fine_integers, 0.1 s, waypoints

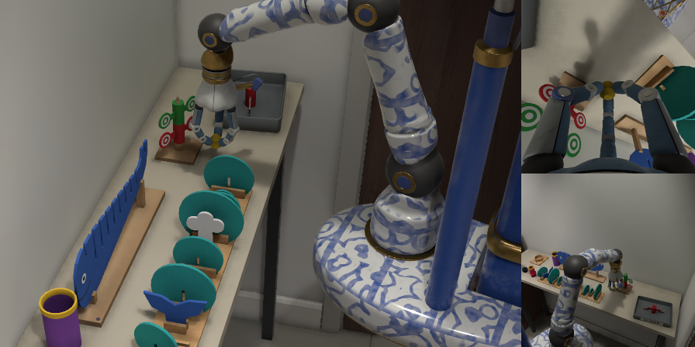R 487 17 79, 0 0 -100, -33 94 0, 16, tips 0 -16 145, 13 8 146, -15 9 146. Base. Camera -233 1362 1135, 33 -73 -60, -90 -44 3
48729,1729,7925,5302,-30959,72,1622,0,-1634,14530,1278,759,14599,-1454,903,14555,0,0,0

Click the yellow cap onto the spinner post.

48917,1704,12438,5449,-30865,47,1295,0,720,13144,-1728,-985,12194,1484,-866,12300,33,18,0
